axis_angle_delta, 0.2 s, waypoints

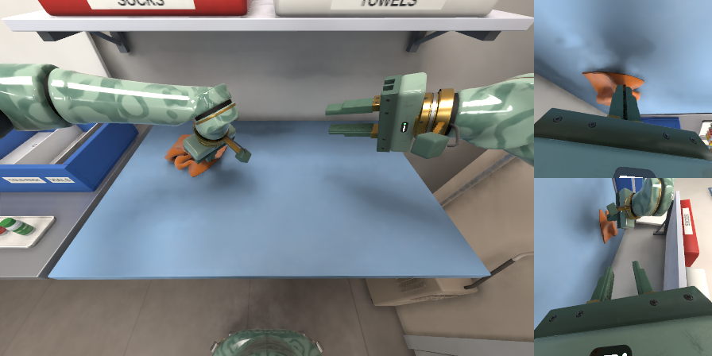R 505 -128 1043, 47 82 -34, 1 38 93, 34. L 572 160 887, 37 32 -87, -74 67 -6, 3. Base. Head 0 50. Camera 206 0 1229, 64 0 -77, 0 -100 0

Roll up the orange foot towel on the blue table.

right position: 0.0 0.0 0.0; rotation: -0.77 -0.05 -0.63 0.1
left position: -2.8 -1.5 1.3; rotation: -0.90 0.39 -0.18 3.9; gripper: 0.0
base: 0.0 0.0 0.0
